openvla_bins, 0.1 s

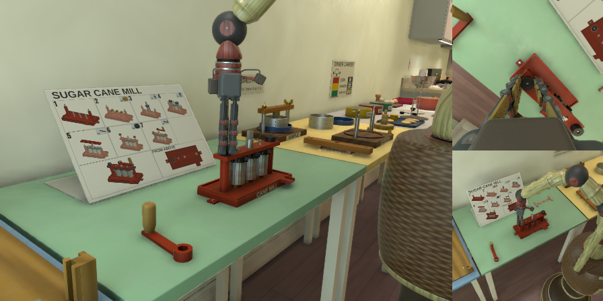R -1 -16 915, -3 97 24, -17 -25 95, 31. Base. Camera 355, 3 -97 -25

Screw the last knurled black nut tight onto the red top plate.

127 128 128 127 168 138 48 128 128 128
